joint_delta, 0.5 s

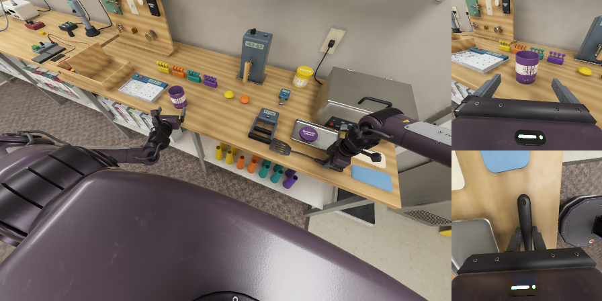R joints 93 35 -125 74 -59 11 -138, 553 -268 16, 0 -1 -100, -100 1 0, 22. L joints -12 72 -43 101 55 -28 -114, 495 492 81, 90 39 -19, 39 -92 0, 110. Torso joints 699. Camera 115 29 632, 44 20 -87, 41 -91 0

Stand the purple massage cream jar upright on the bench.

R499499500499500500501518
